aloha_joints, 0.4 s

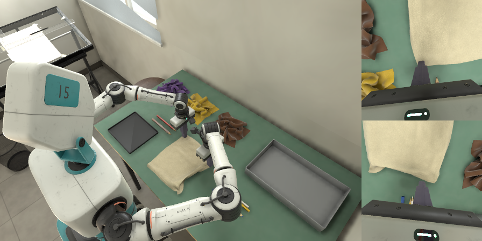R joints 97 34 -101 90 -85 83 -35, 505 -167 53, 1 0 -100, 100 1 1, 0. L joints 90 12 -100 65 95 -81 -37, 554 65 14, 0 0 -100, -100 -1 0, 0. Torso joints 273. Base. Camera 82 -532 1025, 40 52 -76, 74 -67 -7
[1.579, 0.215, -1.744, 1.137, 1.651, -1.418, -0.650, 0.00, 1.696, 0.596, -1.766, 1.574, -1.476, 1.443, -0.620, 0.00, 0.273, 0.000, 0.000, 0.000]

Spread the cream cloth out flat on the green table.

[1.577, 0.215, -1.745, 1.136, 1.650, -1.416, -0.650, 0.00, 1.733, 0.729, -1.754, 1.954, -1.488, 1.459, -0.371, 0.00, 0.273, 0.000, 0.000, 0.000]
